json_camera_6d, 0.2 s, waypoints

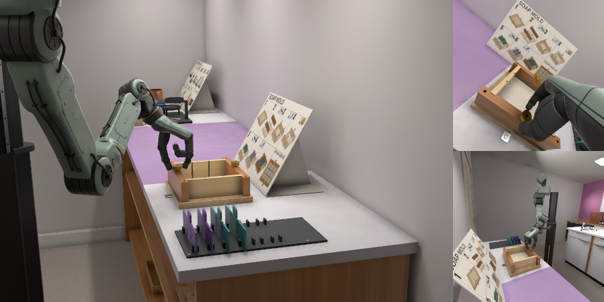R -152 41 1767, 1 97 24, 97 -7 24, 17, tips 18 31 149, 21 81 150, 8 52 88, -14 49 78. Base. Camera 559, -1 -97 -24
{"arm": {"position": [-0.152, 0.041, 1.767], "rotation": [-0.252, -0.227, 0.941, 0.968, -0.074, 0.241], "gripper": 0.017, "thumb": [0.018, 0.031, 0.149], "index": [0.021, 0.081, 0.150], "middle": [0.008, 0.052, 0.088], "ring": [-0.014, 0.049, 0.078]}, "base": [0.000, 0.000, 0.000]}

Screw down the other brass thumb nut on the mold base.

{"arm": {"position": [-0.152, 0.042, 1.767], "rotation": [-0.266, -0.223, 0.938, 0.964, -0.082, 0.254], "gripper": 0.012, "thumb": [0.019, 0.035, 0.149], "index": [0.021, 0.078, 0.150], "middle": [0.008, 0.053, 0.089], "ring": [-0.014, 0.048, 0.080]}, "base": [0.000, 0.000, 0.001]}
